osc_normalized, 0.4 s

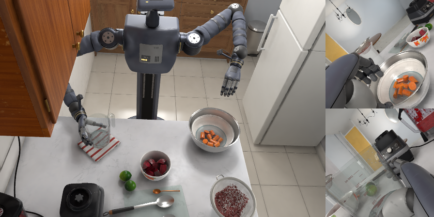R 523 -243 86, 39 91 -10, 90 -37 22, 96, tips 14 -9 123, 20 121 113, 3 111 123, -13 111 118, -28 111 98. L 336 380 225, 39 -16 -91, -84 34 -42, 50, tips 15 -14 124, 21 -80 126, 4 -79 125, -12 -80 122, -28 -82 109. Camera 1410 -29 1235, -68 7 -73, 2 100 8

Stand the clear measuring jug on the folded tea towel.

[-0.001, 0.001, -0.054, 0.000, 0.000, 0.000, -0.98, 0.000, 0.000, 0.000, 0.000, 0.000, 0.000, 0.000, 0.000, 0.000, 0.000, 0.000, 0.000, 0.000, 0.000, 0.000, 0.000, 0.000, 0.000, 0.000, 0.000, 0.000, -0.04, 0.000, 0.000, 0.000, 0.000, 0.000, 0.000, 0.000, 0.000, 0.000, 0.000, 0.000, 0.000, 0.000, 0.000, 0.000]
